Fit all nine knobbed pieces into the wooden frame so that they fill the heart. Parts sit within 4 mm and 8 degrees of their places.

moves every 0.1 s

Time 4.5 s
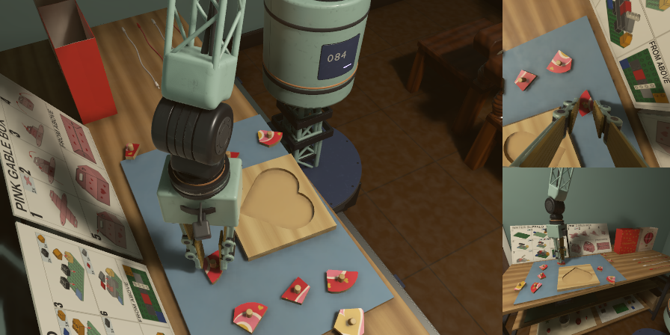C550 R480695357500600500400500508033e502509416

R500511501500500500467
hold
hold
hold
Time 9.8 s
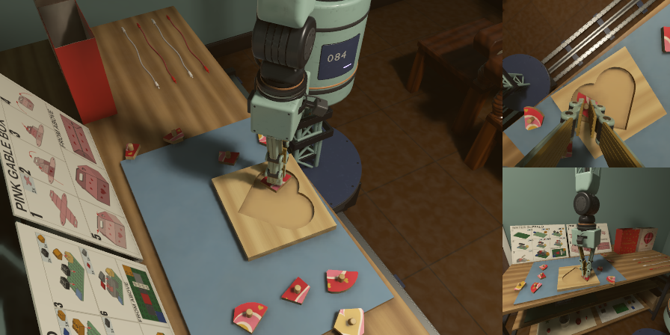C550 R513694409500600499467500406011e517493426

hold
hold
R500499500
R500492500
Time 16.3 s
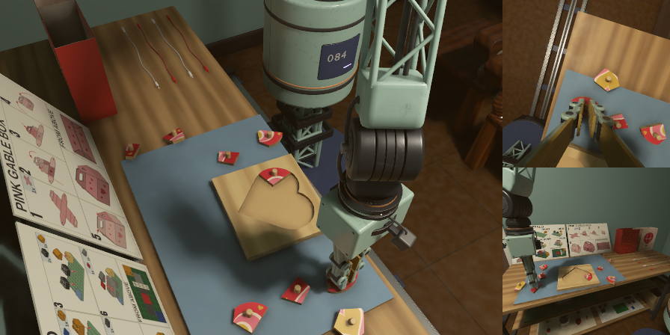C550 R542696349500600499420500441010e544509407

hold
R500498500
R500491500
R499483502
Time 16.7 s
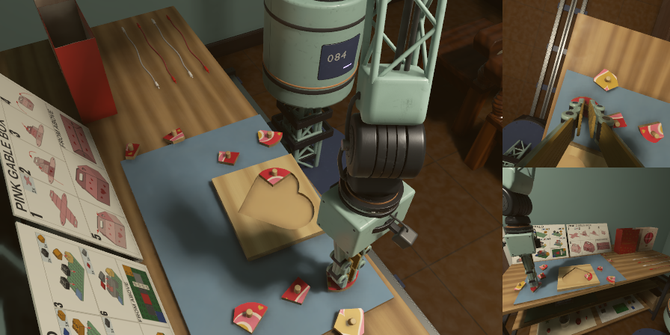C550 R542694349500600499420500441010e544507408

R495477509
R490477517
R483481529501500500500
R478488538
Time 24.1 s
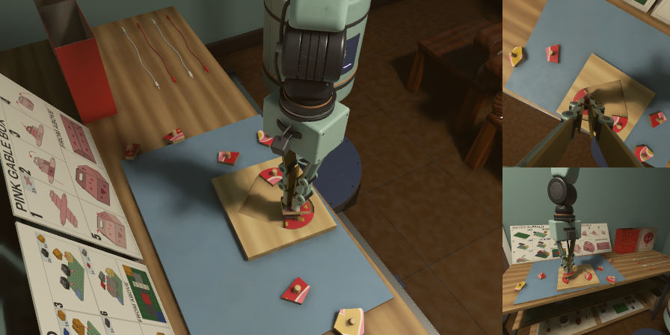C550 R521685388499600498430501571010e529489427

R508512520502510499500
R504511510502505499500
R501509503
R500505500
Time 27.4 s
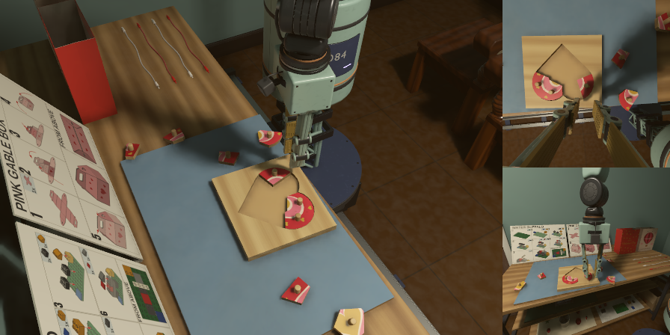C550 R523687418500600499476501597033e525485432

hold
hold
B496500500
B485500500
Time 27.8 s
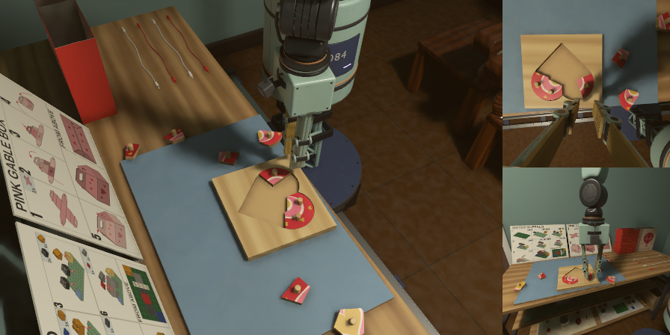C550 R522687418500600500476500597033e525486432

B470500500
B458500500
B451500500
B452499500
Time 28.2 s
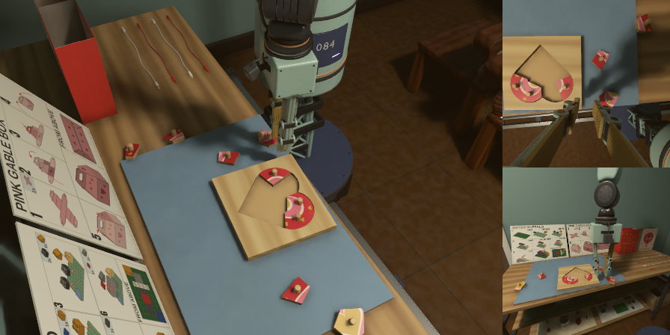C550 R515687433500600500476500597033e518486446

R500500500 B459499500
B471500500
B487500500
hold
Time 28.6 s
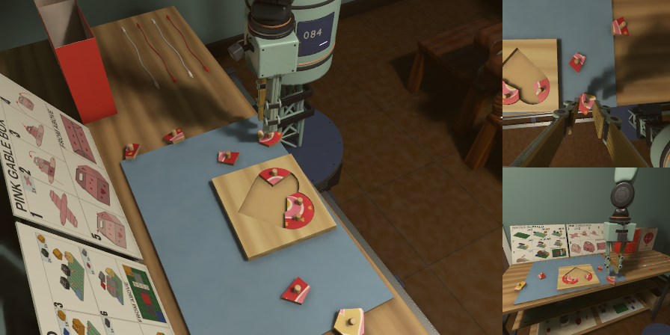C550 R508687445500600499476501597033e511485459

hold
hold
hold
hold
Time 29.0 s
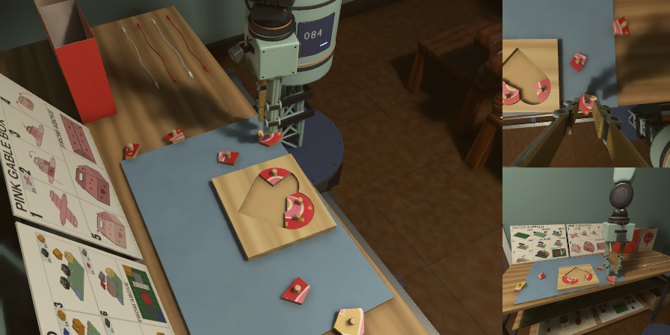C550 R509687444500600500476500597033e512486458

hold
R501507501
R503514502
R503518501
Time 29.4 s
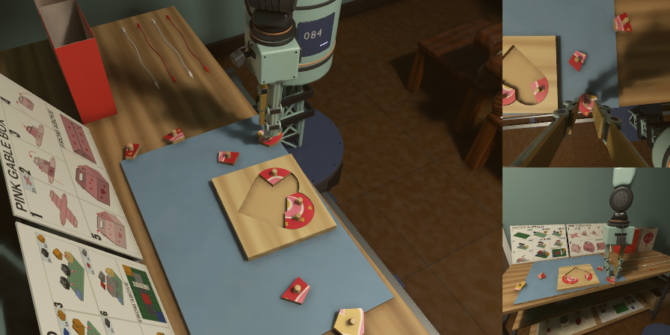C550 R509692445500600500476500597033e511488455

R501516502
R500512500
R500508500500500499467
R500504500
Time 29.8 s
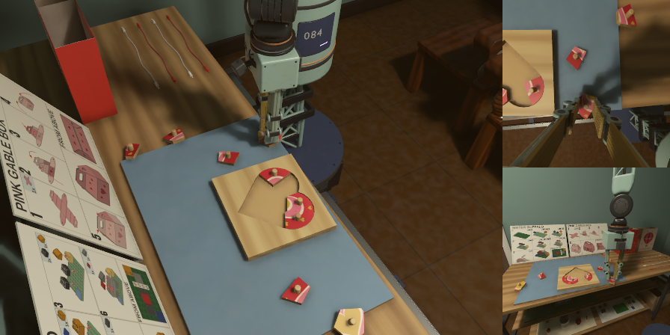C550 R510696445500600500476500597033e510494449

R499501500500500500500
hold
hold
hold
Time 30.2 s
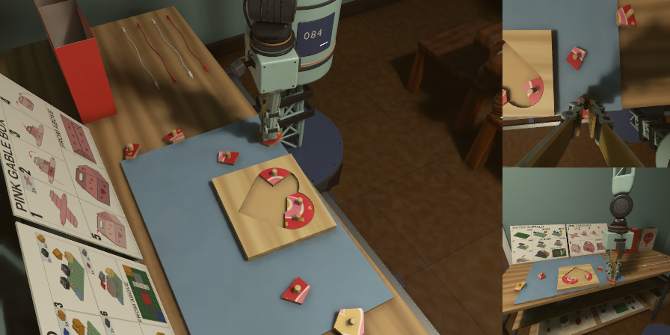C550 R509696445500600500476500597010e510494449

R500499500
R500491500
R500483499500499500500
R502477491500494500500
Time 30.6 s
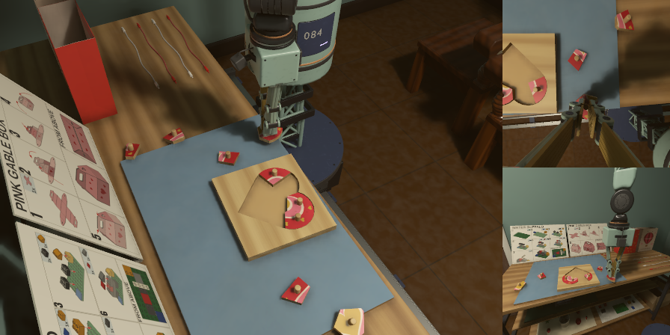C550 R510691444500600500474500597010e511490453

R505477480500487500500
R509481466501479500500
R511488454500472500500
R512496450500469499500
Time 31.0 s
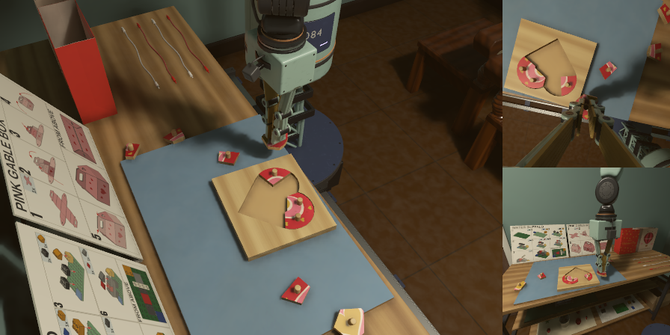C550 R513684428500600501442499581010e517485458

R512500451499469499500
R511505454498472499500
R510508460498475499500
R507511470497481499500
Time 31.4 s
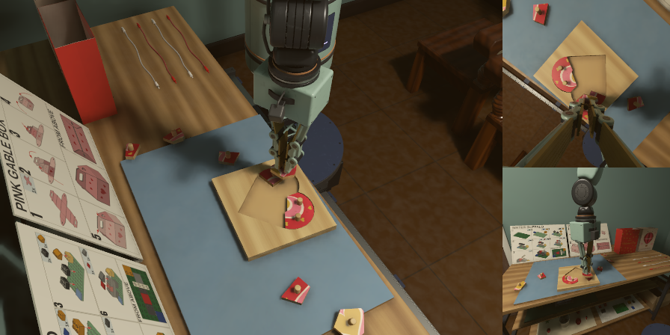C550 R518686409500600502414499551010e522491450

R505512480497487499500
R503511490
R501509497498499500500
R500504501499500500500
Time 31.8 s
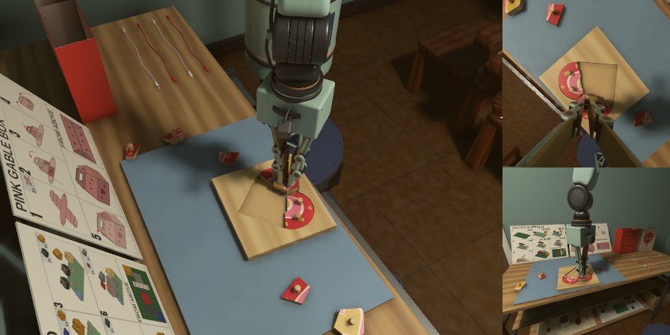C550 R519690405500600500410500544010e522495446

hold
hold
hold
R499502500
R500504500
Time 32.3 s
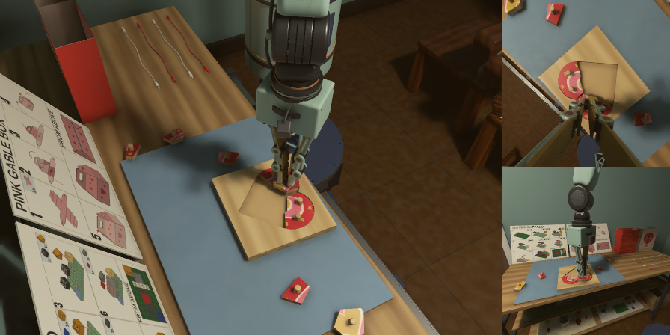C550 R519691405500600500410500544010e522495446

R500505500
R500505500
R501506501
R502506501
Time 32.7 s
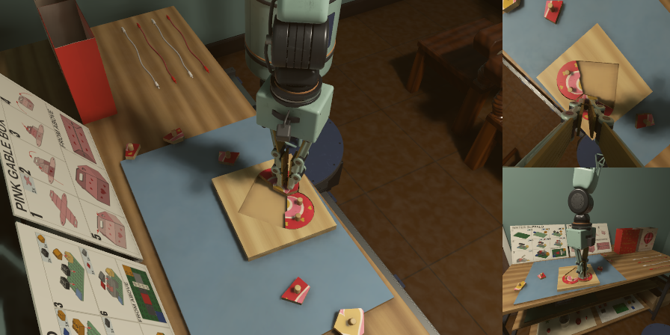C550 R519693405501600500410500544010e522497444

R501504501
R500503500500500500510
hold
hold
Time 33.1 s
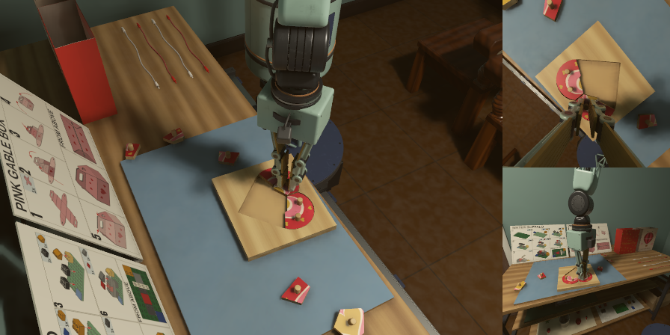C550 R519695406500600500410500544019e522498443

hold
hold
hold
R500492500
R499484501500500500513
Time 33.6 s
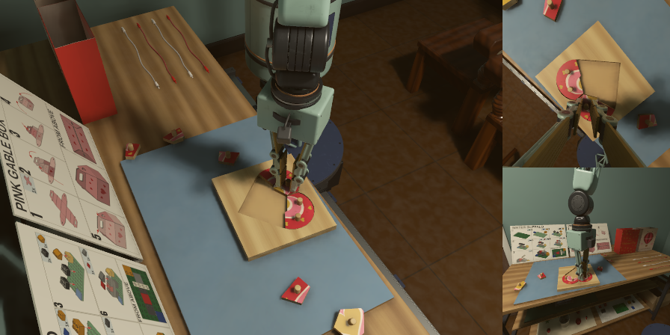C550 R519694406500600500410500544020e522497444

R491480506500502500500
R481482511500504500500
R468489519500506500500
R459496525501508500500
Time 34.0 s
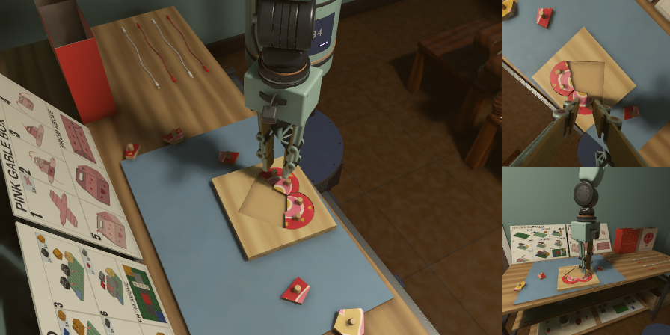C550 R511686411500600499413501549033e517491451

R453500528501510500500
R453500528501510501500
R454500528501509501500
R454501528501509501500
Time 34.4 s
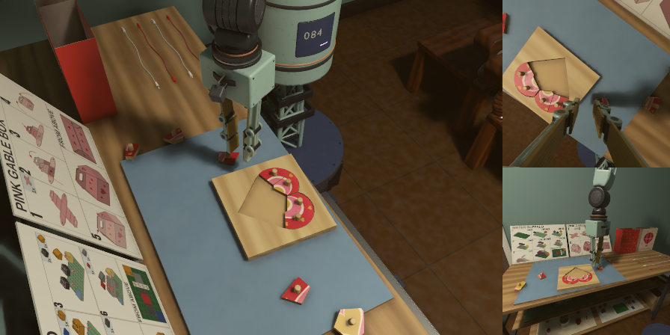C550 R491686423501600500420501561033e500489457

R453500528501509501500
R453500528501509502500
R454501528501510502500
R455500528501510502500
